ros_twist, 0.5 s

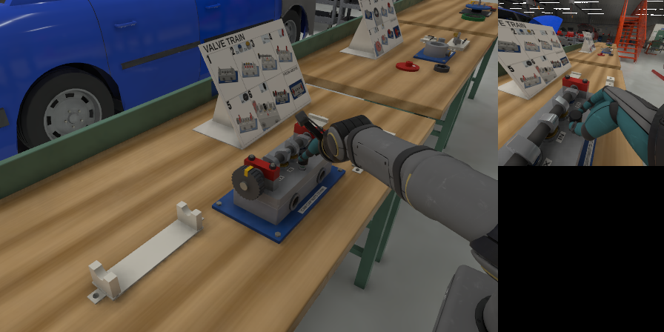R 520 -96 967, 64 -1 -77, -2 -100 0, 7, tips 13 26 104, 13 54 105, 6 38 53. Base. Camera 228 527 1388, 48 -68 -56, -80 -59 3

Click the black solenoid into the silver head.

twist: {linear: {x: 0.000, y: -0.001, z: -0.012}, angular: {x: 0.00, y: 0.00, z: 0.00}}
gripper: {position: 0.000}
thumb: {thumb_x: 0.000, thumb_y: 0.000, thumb_z: 0.000}
index: {index_x: 0.000, index_y: 0.000, index_z: 0.000}
middle: {middle_x: 0.000, middle_y: 0.000, middle_z: 0.000}
cmd_vel: {linear: {x: 0.000, y: 0.000}, angular: {z: 0.000}}
